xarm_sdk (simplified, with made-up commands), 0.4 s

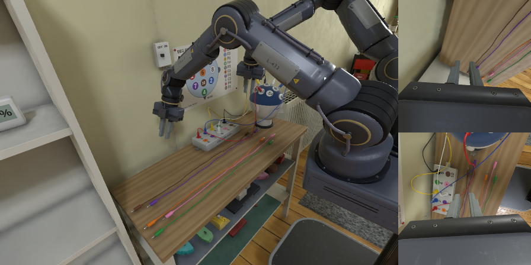R 511 -43 265, 17 -13 -98, -95 -28 -13, 18. L 619 362 184, 7 35 -93, -92 -33 -19, 18. Base. Camera -1 703 577, 66 -56 -50, -68 -73 -9
right.set_servo_cartesian([510.6, -42.9, 265.3, -172.3, -9.9, -74.8])
right.set_gripper_position(137)
left.set_servo_cartesian([619.4, 362.4, 183.6, -168.3, 17.7, -66.8])
left.set_gripper_position(141)
base.move(0.0, 0.0, 0.0)

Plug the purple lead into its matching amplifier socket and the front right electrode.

right.set_servo_cartesian([490.1, -47.5, 190.7, -176.3, -24.9, -81.1])
left.set_servo_cartesian([587.6, 411.4, 146.8, -170.7, 30.6, -74.3])
